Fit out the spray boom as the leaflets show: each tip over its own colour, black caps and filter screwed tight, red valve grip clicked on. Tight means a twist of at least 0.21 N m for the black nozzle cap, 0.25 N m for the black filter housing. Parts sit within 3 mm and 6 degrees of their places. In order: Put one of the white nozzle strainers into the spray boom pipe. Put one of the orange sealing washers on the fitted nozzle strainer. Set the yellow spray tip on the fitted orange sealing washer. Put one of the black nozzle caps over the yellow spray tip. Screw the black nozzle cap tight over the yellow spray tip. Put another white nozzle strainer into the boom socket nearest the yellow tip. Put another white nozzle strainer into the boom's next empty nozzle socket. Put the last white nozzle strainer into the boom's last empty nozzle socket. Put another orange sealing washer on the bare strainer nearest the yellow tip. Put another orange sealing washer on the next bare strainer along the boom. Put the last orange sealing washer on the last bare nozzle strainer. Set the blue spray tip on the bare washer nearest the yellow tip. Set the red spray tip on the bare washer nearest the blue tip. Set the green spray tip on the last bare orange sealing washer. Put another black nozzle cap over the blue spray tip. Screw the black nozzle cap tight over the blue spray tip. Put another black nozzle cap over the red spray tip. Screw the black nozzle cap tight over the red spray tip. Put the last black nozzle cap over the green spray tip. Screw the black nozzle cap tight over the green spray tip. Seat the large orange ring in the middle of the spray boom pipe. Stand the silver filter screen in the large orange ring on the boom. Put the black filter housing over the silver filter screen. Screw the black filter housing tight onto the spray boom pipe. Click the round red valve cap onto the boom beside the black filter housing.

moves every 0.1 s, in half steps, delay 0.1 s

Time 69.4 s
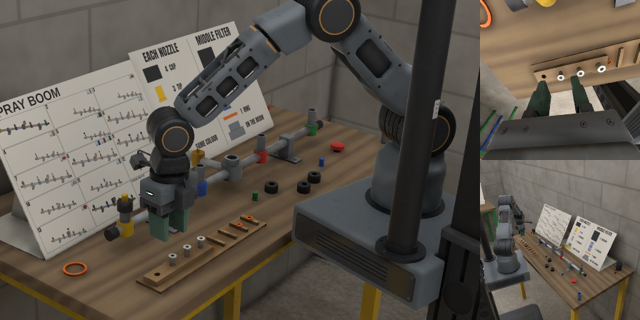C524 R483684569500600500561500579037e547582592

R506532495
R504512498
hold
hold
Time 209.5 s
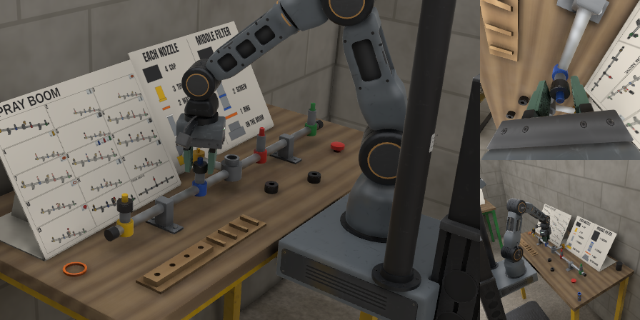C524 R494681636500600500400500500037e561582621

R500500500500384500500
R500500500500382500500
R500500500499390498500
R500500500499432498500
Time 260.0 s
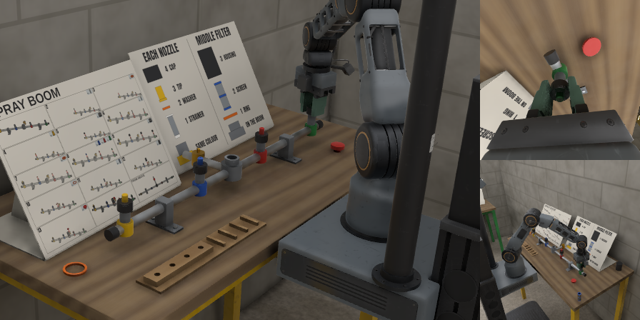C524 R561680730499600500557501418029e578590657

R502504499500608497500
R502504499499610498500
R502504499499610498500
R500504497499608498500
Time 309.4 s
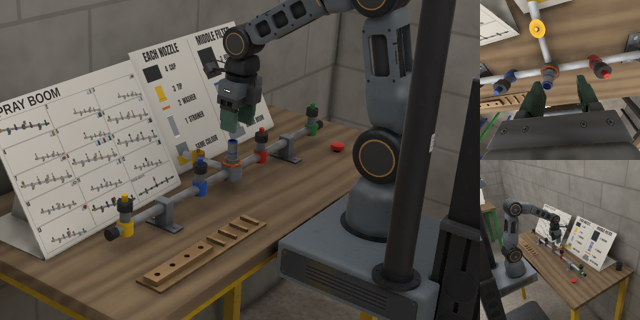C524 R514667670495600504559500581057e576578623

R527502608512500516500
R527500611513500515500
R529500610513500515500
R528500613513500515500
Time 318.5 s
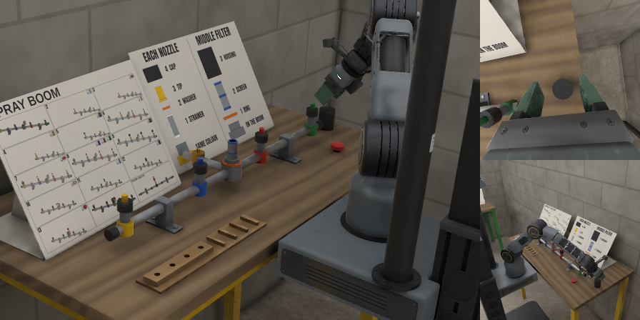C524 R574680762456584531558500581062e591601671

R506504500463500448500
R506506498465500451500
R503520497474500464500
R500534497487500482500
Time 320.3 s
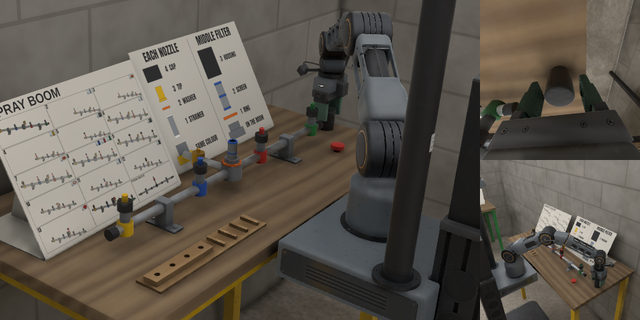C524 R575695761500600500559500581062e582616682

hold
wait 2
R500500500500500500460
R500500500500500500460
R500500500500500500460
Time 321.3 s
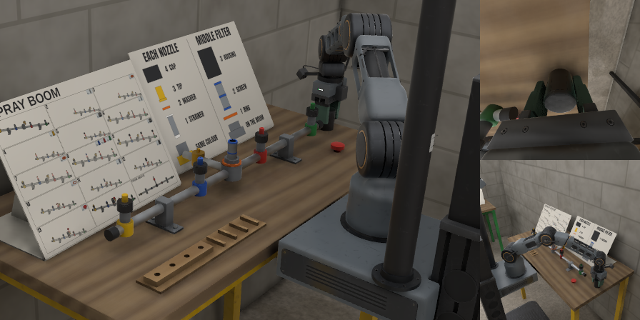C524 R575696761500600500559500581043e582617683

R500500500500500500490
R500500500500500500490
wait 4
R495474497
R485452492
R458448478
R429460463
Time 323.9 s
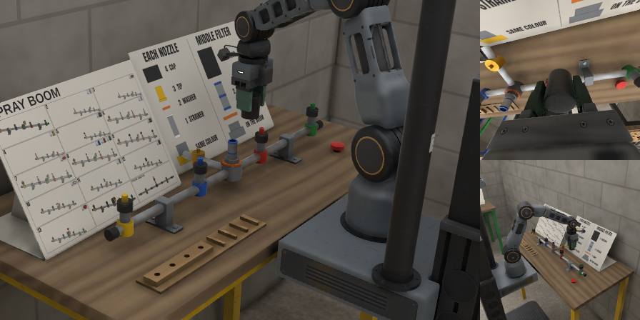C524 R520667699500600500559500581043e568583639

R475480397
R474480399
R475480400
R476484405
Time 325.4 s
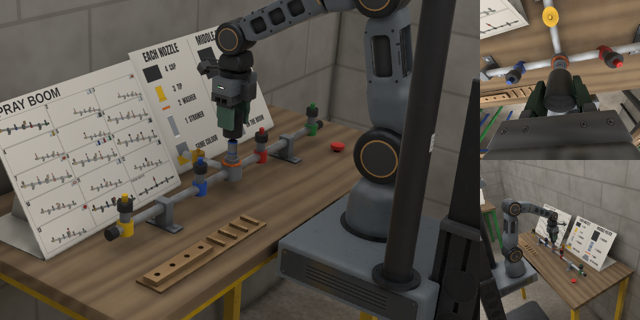C524 R510664660500600500559500581043e576578621

R502552499
R500554500
R500542500
R500526500
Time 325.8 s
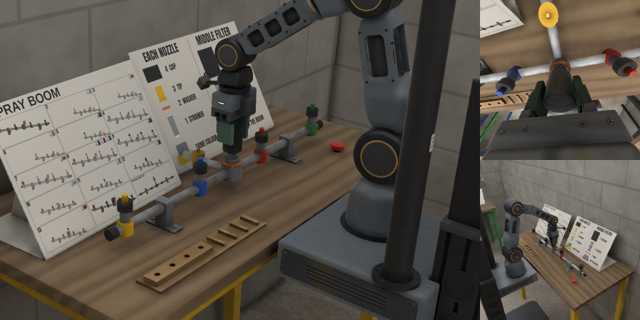C524 R511674660500600500559500581043e572579624

R500514500
R502510499
R500506500
hold
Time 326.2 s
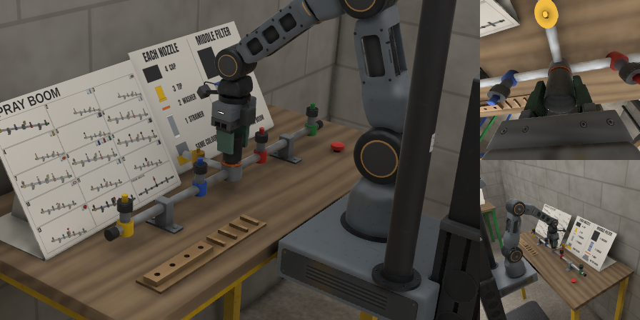C524 R511678660500600500559500581043e570580625

hold
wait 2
R500504500500544500500
R500504500500588500500
R500504500502606499500
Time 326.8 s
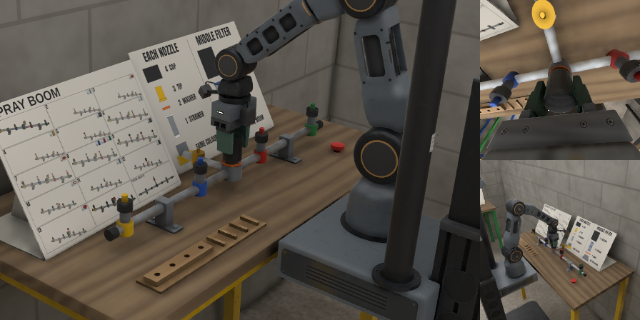C524 R511678660500600500568500573043e570580625

R500504500502606499500
R500504500502608499500
R500504500502608499500
R500504500502606499500
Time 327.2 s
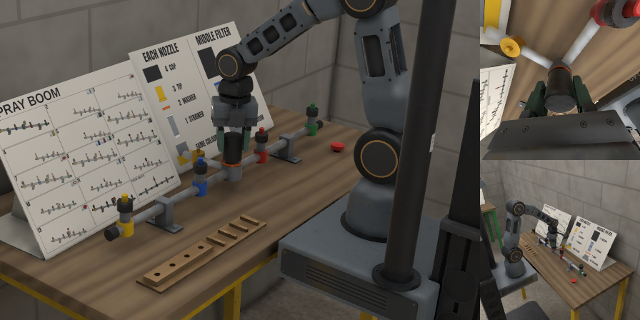C524 R511678660499600499600501503043e570580625

R500504500502606499500
R500504500503606497500
R502504499502606496500
R502504499500608497500
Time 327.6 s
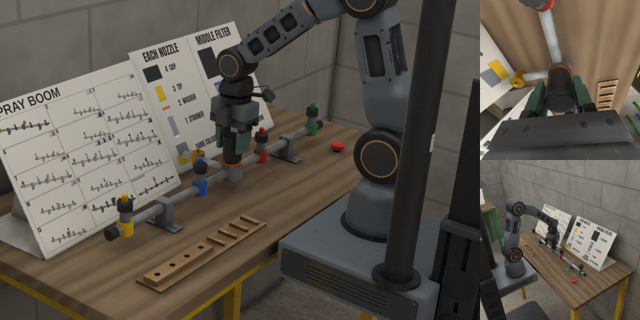C524 R511678660499600500573500432043e571580625

R502504499500608497500
R502504499500608497500
R502504499500600497500
R502504499500564497500
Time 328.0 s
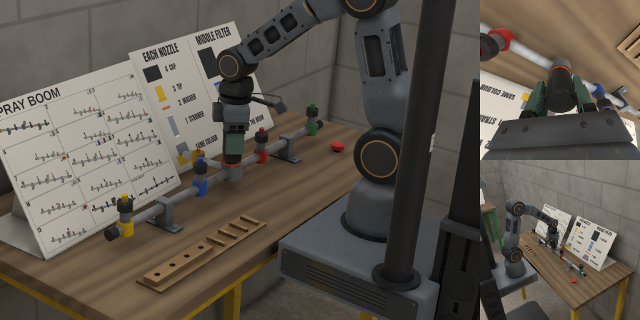C524 R511678660499600500502500400043e571580625

R502504499500524497500
hold
hold
R502504499500500497510
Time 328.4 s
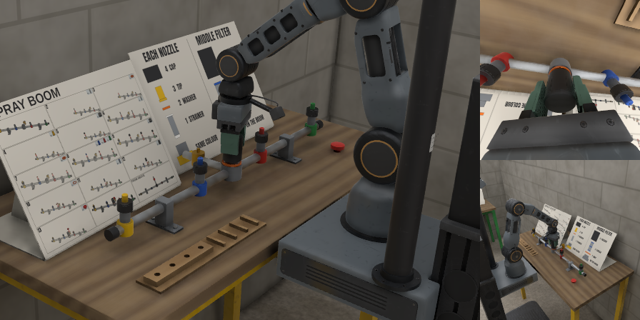C524 R511678660499600500474500403043e571580625

R502504499500500497508
hold
hold
R500498500500492500500
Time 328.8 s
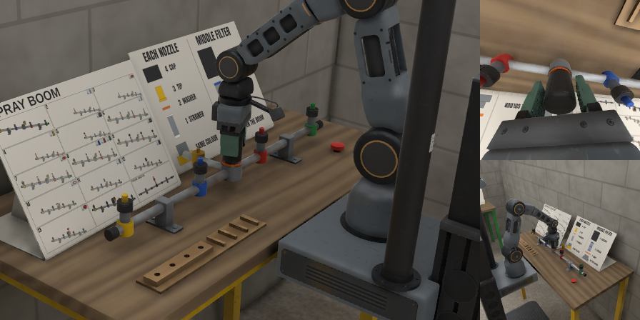C524 R511679660500600500474500403051e570580625

R498498501500452500500
R498500501500406500500
R500500500499386498500
R500500500499382498500
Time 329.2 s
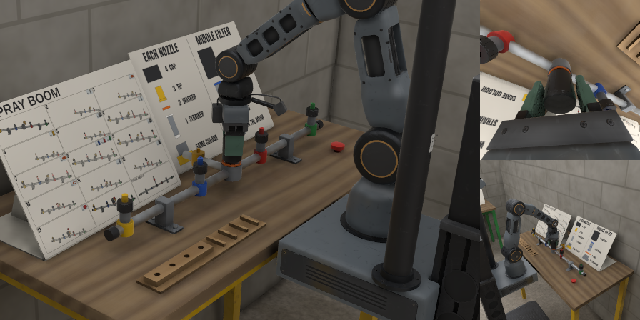C524 R511679660500600500520500402051e570580625

R498500501498382501500
R498500501498380501500
R501498502498380501500
R500498500500382500500
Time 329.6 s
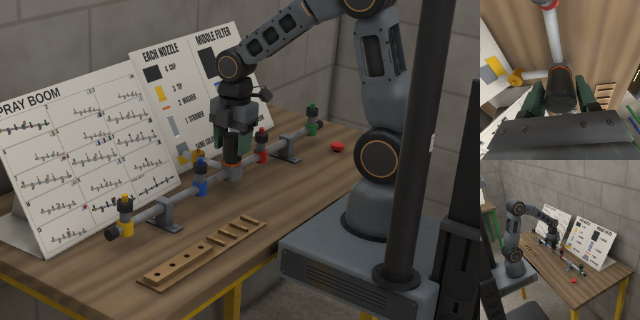C524 R511678660500600500589500454051e570580625

R500500500500384500500
R500500500499384498500
R500500500499382498500
R499500498498382501500
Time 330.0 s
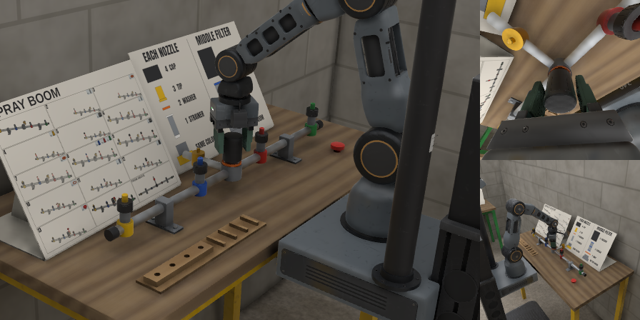C524 R511678660500600500592500539051e570580625

R499500498498380501500
R500500500500380500500
R500500500499382498500
R500500500499382498500
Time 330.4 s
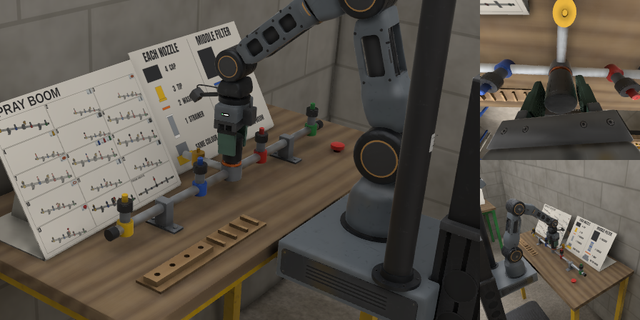C524 R511678660500600500528500596051e570580625

R500500500498382501500
R500500500498382501500
R500500500500380500500
R500500500500382500500
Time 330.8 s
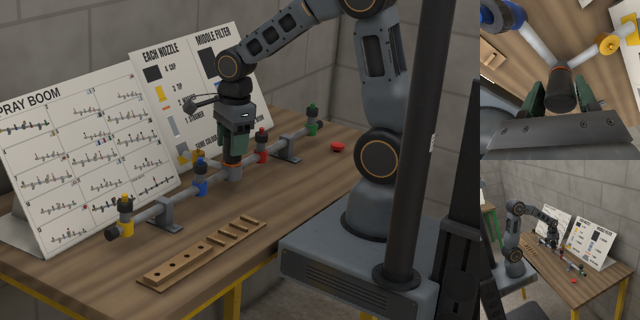C524 R511678660500600500443500582051e570580625

R502500499498384501500
R503500500498382501500
R501500502500382500500
R500498500500380500500
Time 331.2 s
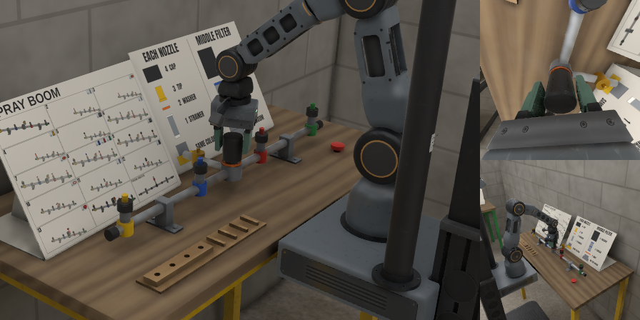C524 R511678660500600500400500508051e570580625

R500498500499382498500
R500500500500390500500
R500502500498430501500
hold
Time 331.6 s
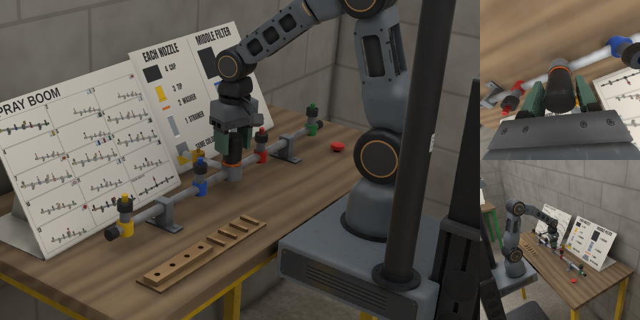C524 R511678659500600500426500433051e570580625

R501500502500496500500
hold
hold
R500498500500502500460
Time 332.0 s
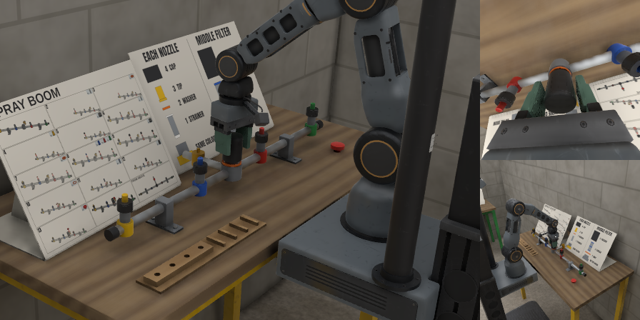C524 R511678660500600500429500429051e570580625

R500498500500502500460
R500500500500500500460
R500500500500500500460
R499502498500500500490
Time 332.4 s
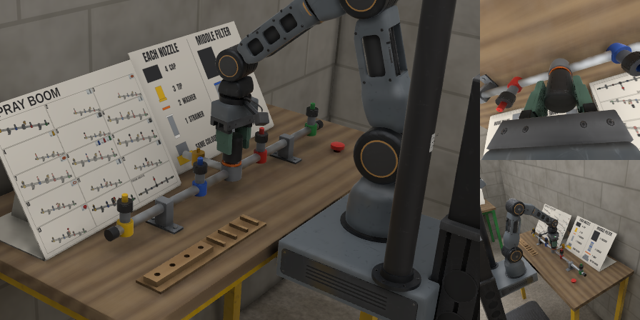C524 R511678660500600500429500430043e571580625

R499502498500500500490
R500502500500500500490
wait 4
R499502498500548500500
R499502498500598500500
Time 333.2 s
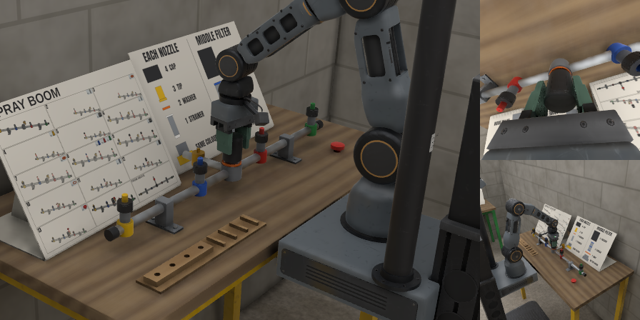C524 R511678660500600500426500433043e571580625

R499502498502618499500
R499502498502618499500
R500502500502618499500
R500502500502618499500
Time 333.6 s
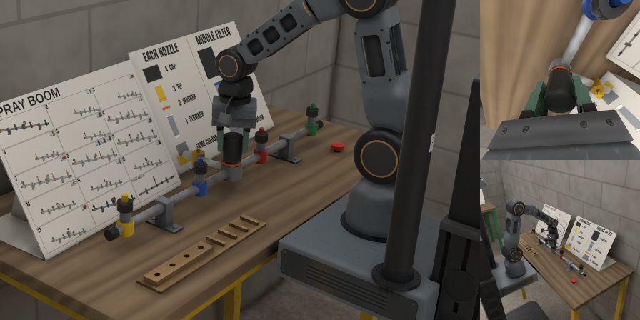C524 R511678659499600500401500513043e570580625

R500502500502618499500
R500502500502618499500
R500502500500620497500
R500500500500618497500
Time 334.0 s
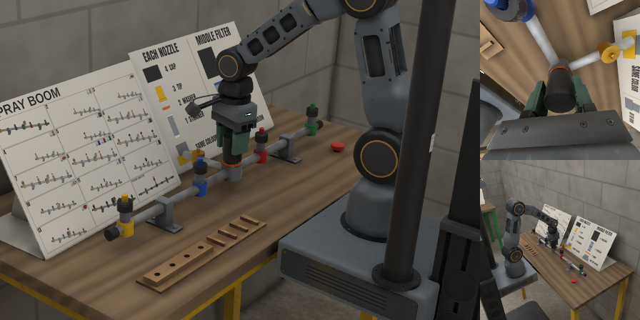C524 R510678660499600500447500585043e570580625

R500500500500620497500
R500500500500620497500
R502500499500618497500
R502500499500616497500
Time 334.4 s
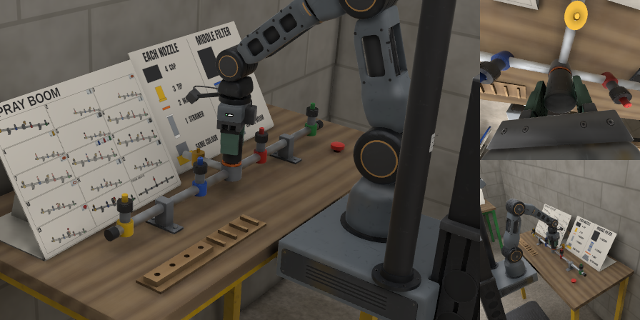C524 R510678660499600500532500595043e570580625

R502500499500618497500
R502500499500618497500
R502500499500618497500
R502500499500620497500
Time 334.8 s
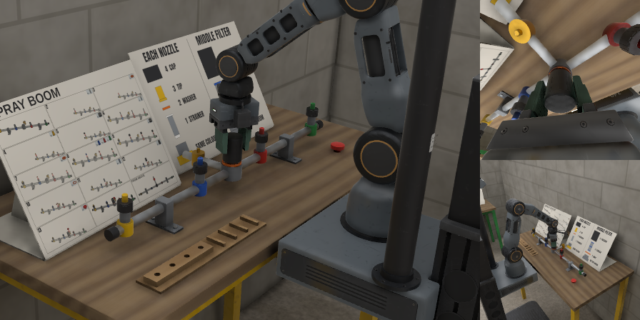C524 R511678660499600500594501535043e570580625

R502500499500620497500
R502500499499618498500
R500500497499616498500
R500500497499620498500
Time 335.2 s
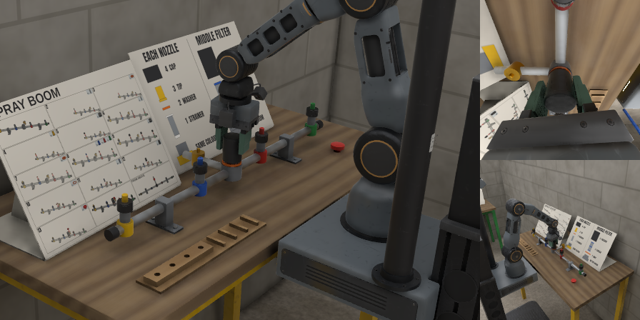C524 R511678660499600501586501450043e571580625

R500500497499620498500
R500500497499620498500
R500500497499618498500
R499500498499612498500
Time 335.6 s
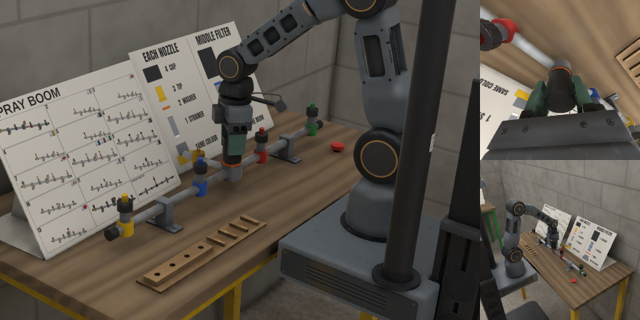C524 R511678660500600500515500401043e571580625

R499500498499568498500
R499500498499526498500
hold
hold
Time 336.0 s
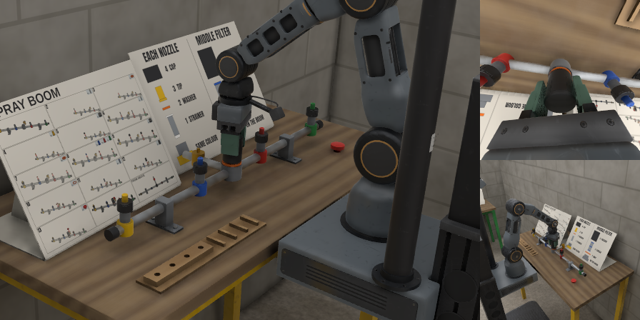C524 R511678660500600500473500404043e570580625

R499500498500498500510
R499500498500498500508
hold
hold
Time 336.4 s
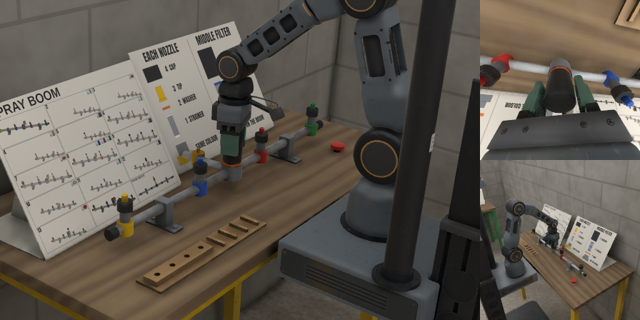C524 R511678659500600500474500404051e570580625

R501500502500492500500
R501500502499452498500
R500500500499406498500
R498500501498386501500
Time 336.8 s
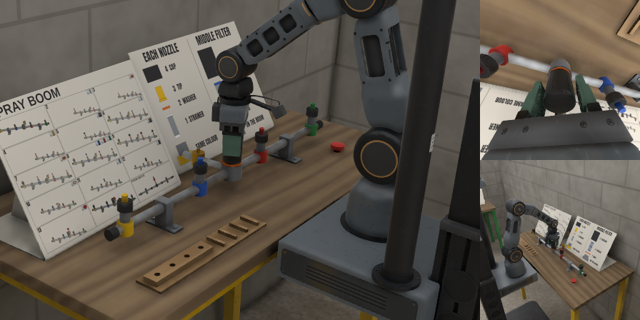C524 R511679660501600500498500400051e570580625

R498500501498382501500
R501500502498382501500
R500500500500382500500
R500498500500380500500
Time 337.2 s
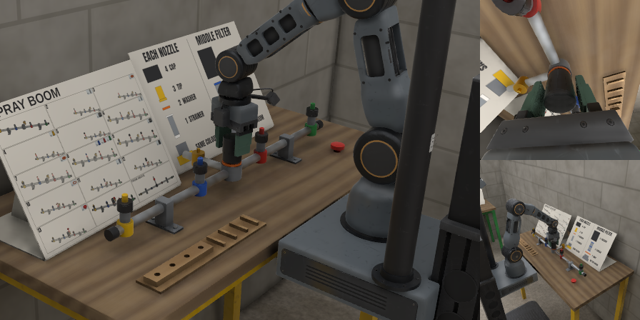C524 R511679660500600500576500435051e570580625

R498498501499380498500
R498500501497384500500
R500502500498382501500
R500500500498382501500
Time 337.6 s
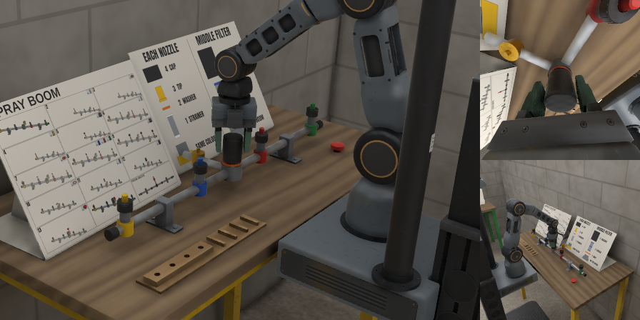C524 R511678660500600500598500518051e570580625

R499498498500382500500
R499500498500380500500
R500500500500382500500
R500500500499382498500
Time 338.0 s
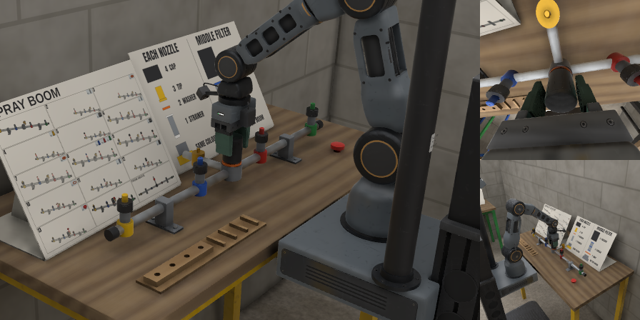C524 R511678660500600500548500588051e570580625

R500500500499382498500
R500500500498380501500
R500500500498382501500
R502500499500382500500
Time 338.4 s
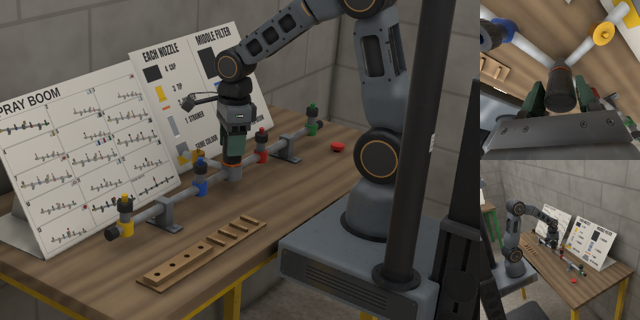C524 R511678660500600500463500593051e570580625

R502500499500382500500
R500500500499380498500
R500500500499382498500
R500500500498382501500
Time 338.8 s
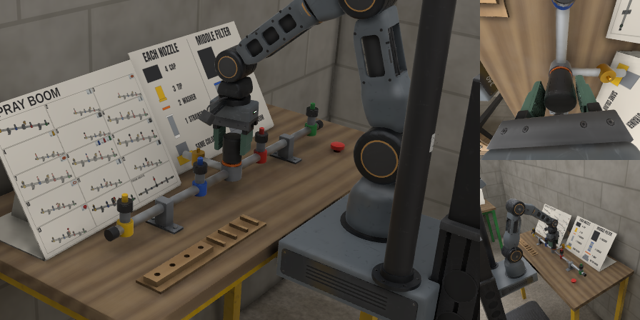C524 R511678659501600500404501530051e570580625

R503500500498382501500
R501500502498382501500
R500500500500390500500
R500500500500430500500
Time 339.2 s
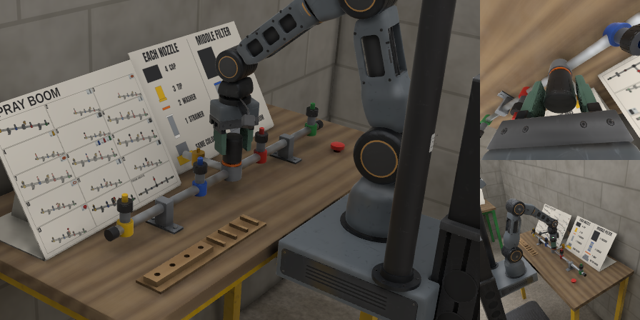C524 R511679660500600500416500446051e570580625

hold
hold
hold
R500500500500500500460
R500500500500500500460
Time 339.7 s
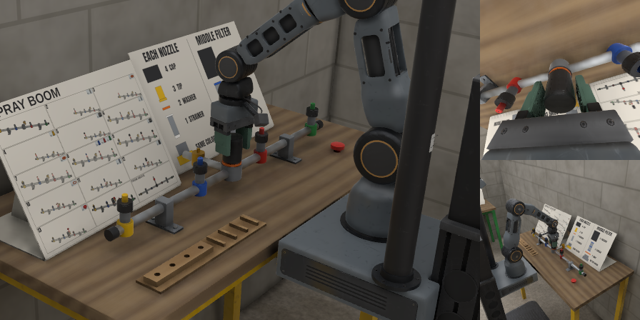C524 R511679659500600500429500430051e570580625

R500500500500500500460
hold
R500500500500500500460
R500500500500500500490
R500500500500500500490
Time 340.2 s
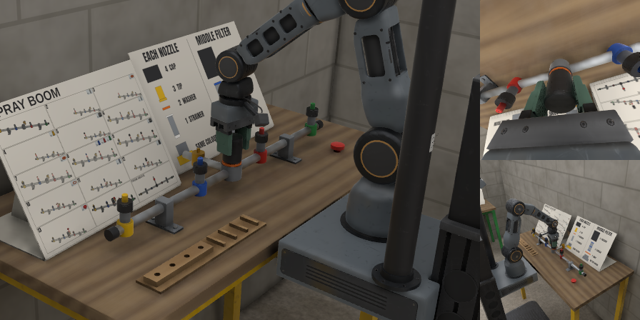C524 R511679660500600500429500430043e570580625

R500500500500500500490
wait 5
R499500498500550500500
R499500498500598500500
R499500498500616500500
R499500498502620499500
